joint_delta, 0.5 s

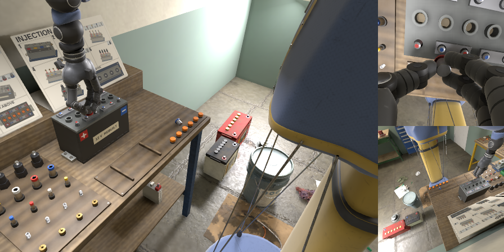R joints 95 3 -112 86 -71 6 -96, 752 145 1040, -2 -5 -100, -2 -100 5, 7, tips 0 -16 176, 15 13 178, -15 13 178. Torso joints 917. Base. Camera 167 704 1565, 28 -74 -61, -91 -41 9

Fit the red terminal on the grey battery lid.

R489455497431503508481493t500511496i500492497m500493497 B500500500
